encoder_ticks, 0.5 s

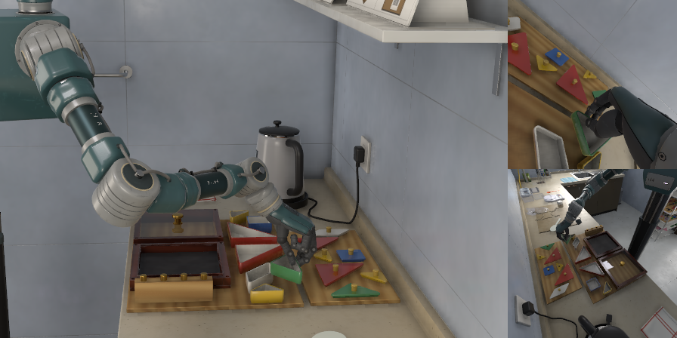R joints 17 50 -35 99 20 -60 54, 539 -298 77, 3 -2 -100, 96 -27 3, 0, tips 15 42 123, 24 53 125, 6 54 124, -9 40 59, -21 40 53. Torso joints 818. Base. Camera -150 -1790 744, 35 90 -27, 93 -36 2
2245,2623,1649,3180,2272,1363,2667,0,15,42,123,24,53,125,6,54,124,-9,40,59,-21,40,53,818,0,0,2048

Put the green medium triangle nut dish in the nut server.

2196,2664,1654,3268,2275,1365,2672,0,21,81,99,19,32,114,4,35,112,-10,41,57,-21,41,52,818,0,0,2048
